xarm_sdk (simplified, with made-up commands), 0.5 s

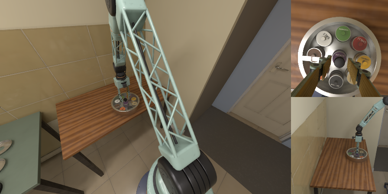R 762 -144 103, 0 0 -100, -6 -100 0, 55. Base. Camera 47 157 769, 59 -47 -66, -62 -78 0
arm.set_servo_cartesian([762.1, -144.3, 103.4, -179.9, 0.0, -3.7])
arm.set_gripper_position(265)
base.move(0.0, 0.0, 0.0)

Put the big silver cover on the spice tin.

arm.set_servo_cartesian([749.1, -144.4, 190.9, -180.1, 0.3, -3.7])
arm.set_gripper_position(578)
base.move(0.1, 0.0, 0.0)
